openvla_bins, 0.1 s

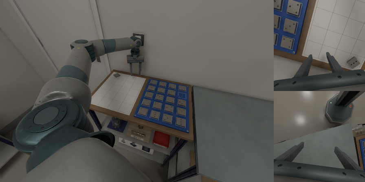R 570 221 239, 0 71 70, -72 -48 49, 128. L -10 -147 883, 1 71 71, -99 9 -8, 58. Base. Head 44 44. Camera 578, 0 -71 -70

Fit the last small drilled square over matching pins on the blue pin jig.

128 128 128 128 128 128 255 112 124 132 128 119 121 116 128 128 128 128 128
